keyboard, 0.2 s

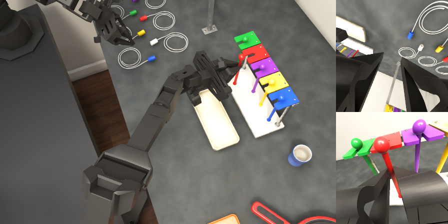R 142 687 466, 85 31 43, 45 0 -89, 7. L -164 653 561, 55 84 5, -38 19 91, 31. Camera 831, -7 90 43, 100 8 0

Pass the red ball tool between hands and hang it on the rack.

R> d4 r2 w3 q1 x7 L> x1
